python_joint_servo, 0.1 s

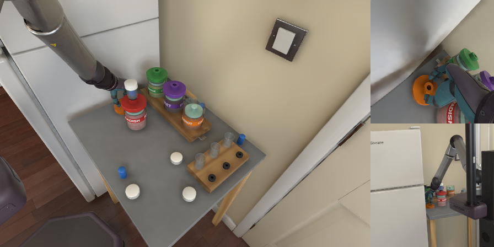R joints 10 48 22 108 50 -18 -57, 577 75 42, 0 0 -100, 100 6 0, 42, tips 15 18 124, 24 74 126, 6 76 125, -10 40 66, -22 39 59. Torso joints 702. Camera 171 -468 630, 58 34 -74, 57 -82 7
arm.servo_j([0.177, 0.837, 0.377, 1.881, 0.865, -0.309, -0.992])
arm.gripper.move(0.042)
arm.move_thumb(0.015, 0.018, 0.124)
arm.move_index(0.024, 0.074, 0.126)
arm.move_middle(0.006, 0.076, 0.125)
arm.move_ring(-0.010, 0.040, 0.066)
arm.move_little(-0.022, 0.039, 0.059)
torso.move(0.702)

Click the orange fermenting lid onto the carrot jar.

arm.servo_j([0.194, 0.871, 0.397, 1.875, 0.825, -0.336, -0.972])
arm.gripper.move(0.033)
arm.move_thumb(0.015, 0.022, 0.124)
arm.move_index(0.024, 0.069, 0.126)
arm.move_middle(0.006, 0.071, 0.125)
arm.move_little(-0.021, 0.039, 0.059)
